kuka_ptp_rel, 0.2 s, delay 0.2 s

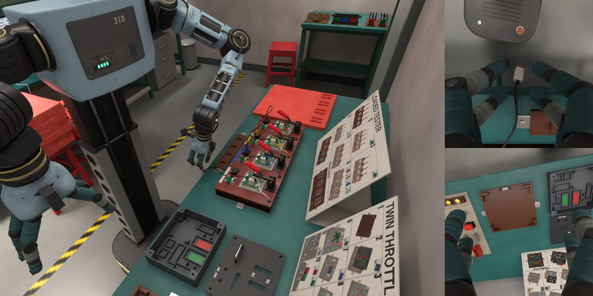R joints 79 79 -72 113 -89 97 123, 418 -359 339, 0 0 -100, 0 100 0, 112, tips 19 -66 131, 19 66 131, -19 66 131, -19 -66 131. L joints 53 43 -106 111 59 -66 -4, 254 131 29, -21 -3 -98, -17 99 0, 27, tips 18 22 131, 19 -22 131, -19 -22 131, -19 22 131. Torso joints 839. Base. Camera 787 -400 707, -48 60 -64, 81 59 -5

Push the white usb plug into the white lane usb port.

L: PTP_REL {A1 -0.72, A2 -0.54, A3 -0.09, A4 -1.35, A5 -0.31, A6 0.73, A7 -0.41}
L: GRIP(27.0)
